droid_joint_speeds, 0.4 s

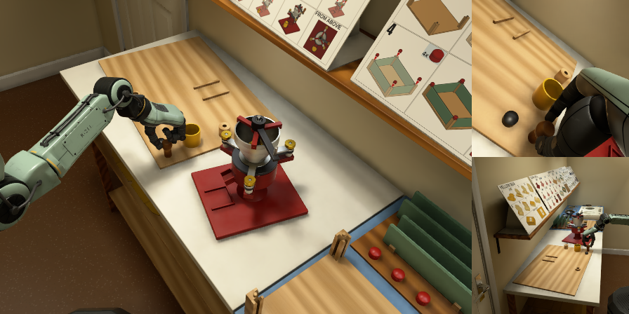R joints 0 -6 106 -19 -67 32, 531 -47 67, 0 0 -100, 86 -51 0, 14, tips 20 32 149, 21 77 151, 8 53 90, -13 48 79. Torso joints 820. Base. Camera -153 -598 885, 63 31 -71, 46 -88 3

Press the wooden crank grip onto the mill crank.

[0.00, 0.00, 0.00, 0.00, 0.00, 0.00, 1.00, 0.007, 0.075, -0.026, 0.012, -0.074, -0.031, 0.001, -0.003, -0.009, 0.000, 0.000, -0.009, 0.000, 0.000, 0.000, 0.000]
